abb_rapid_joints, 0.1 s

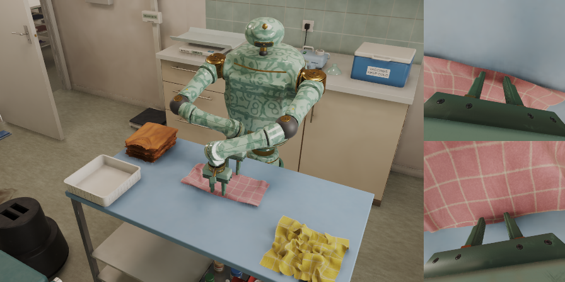R joints 81 11 -95 100 -143 102 55, 408 15 18, 6 1 -100, 8 -100 0, 41. L joints 86 4 -93 54 -124 98 26, 563 27 18, -8 -1 -100, 9 -100 1, 39. Torso joints 299. Base. Camera 1613 611 1001, -74 -43 -52, -49 87 -2
T_ROB_R: MoveAbsJ [81.4,11.1,-95.3,100.1,-143.3,101.6,55.1], vmax, fine, tool0;
T_ROB_R: g_MoveTo 41.5;
T_ROB_L: MoveAbsJ [85.7,3.5,-93.1,53.6,-124.1,97.7,26.0], vmax, fine, tool0;
T_ROB_L: g_MoveTo 39.3;
Set_torso [298.7];
Set_base [0.0,0.0,0.0];

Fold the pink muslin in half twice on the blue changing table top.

T_ROB_R: MoveAbsJ [81.2,11.0,-95.4,99.8,-143.3,101.4,55.0], vmax, fine, tool0;
T_ROB_L: MoveAbsJ [85.5,3.4,-93.2,53.2,-124.1,97.5,25.8], vmax, fine, tool0;
